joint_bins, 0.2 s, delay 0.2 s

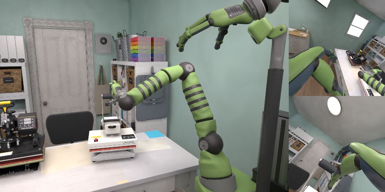R joints -105 -5 -111 116 -122 104 112, 454 -631 457, -9 -88 -47, 3 -47 88, 71, tips 15 -2 145, 23 84 144, 6 84 143. L joints -73 -13 -14 84 -25 66 72, 352 22 713, 3 -77 -64, -100 -4 0, 118, tips 15 27 141, 23 -110 144, 6 -110 144. Torso joints 536. Camera 758 545 681, -38 -90 -18, -92 39 0

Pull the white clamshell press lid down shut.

128 138 129 128 137 124 126 153 128 128 128 128 128 128 128 128 128 128 128 128 128 128 128 128 255 128 128 128 128 128 128 128 128 128 128
